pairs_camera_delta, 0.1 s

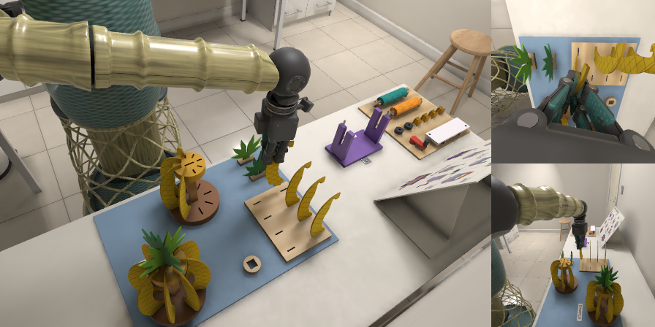R 63 -17 799, -5 65 76, 26 74 -62, 2. Camera 760, 5 -64 -76

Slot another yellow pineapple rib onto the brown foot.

position x=-30 y=-9 z=-1 rotation rx=-1.0 ry=+12.9 rz=+15.3 grip=-2
